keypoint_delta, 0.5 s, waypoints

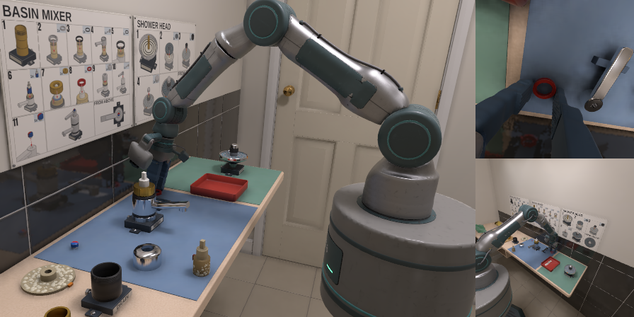R -230 457 1087, -21 98 -6, -29 -12 -95, 37. Base. Camera 472, 2 30 95, 100 -7 0

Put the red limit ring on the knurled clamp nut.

R501503504498499493501500504 B500500500
